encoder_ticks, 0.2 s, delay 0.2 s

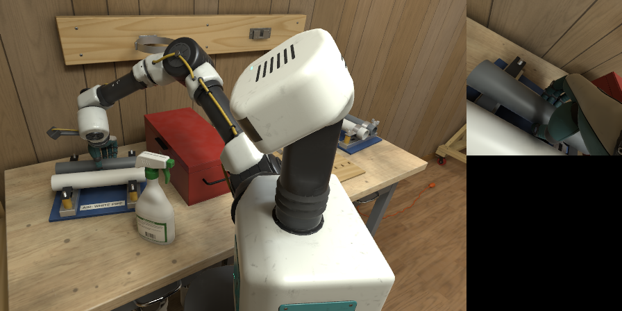R joints -34 130 81 -90 54 -86, 465 -552 77, -1 0 -100, 22 -97 0, 42, tips 15 18 124, 21 74 126, 4 75 125, -12 75 122, -28 71 110. Torso joints 311. Base. Camera 144 300 666, -10 -84 -53, -99 7 8
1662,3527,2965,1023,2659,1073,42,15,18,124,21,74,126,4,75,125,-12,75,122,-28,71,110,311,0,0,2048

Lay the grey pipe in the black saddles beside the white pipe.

1659,3526,2963,1024,2657,1073,51,15,12,124,21,80,125,4,81,125,-12,80,122,-28,79,110,311,0,0,2048
